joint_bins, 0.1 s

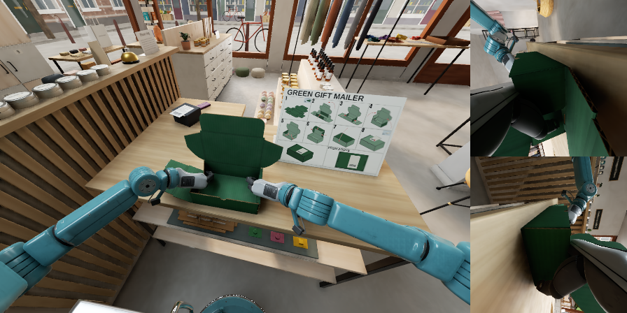R joints 54 39 -75 116 13 -38 -7, 504 -35 852, 72 5 -69, 7 99 14, 28, tips 15 29 124, 21 71 125, 4 73 126. L joints 22 46 -30 113 64 -37 -86, 522 176 847, 80 -9 -59, 10 99 -1, 0, tips 17 -37 123, 22 -50 125, 5 -49 124. Torso joints 270. Base. Head 8 45. Camera 163 11 1327, 70 10 -71, 14 -99 0

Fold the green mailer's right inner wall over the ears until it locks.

128 128 128 128 128 128 128 119 128 128 128 128 127 128 128 127 128 128 128 128 128 128 128 128 0 128 128 128 128 128 128 128 128 128 128 128 128 128 128 128
